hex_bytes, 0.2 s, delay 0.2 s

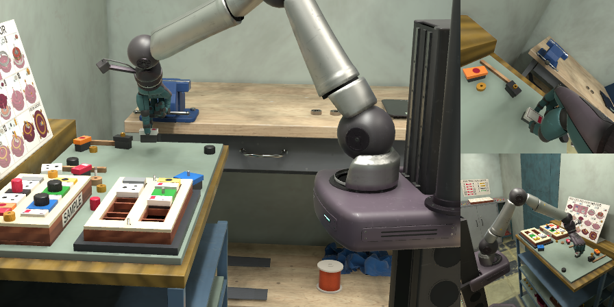R -199 464 1746, 0 100 0, 6 0 100, 8, tips 15 31 124, 15 64 125, 6 44 68, -10 40 59, -21 39 54. Base. Camera 547, 0 29 96, 100 0 0

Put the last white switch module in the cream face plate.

8705AB7A27FF7FE48BFFF800800800800800800800800800800800800800800800800800800
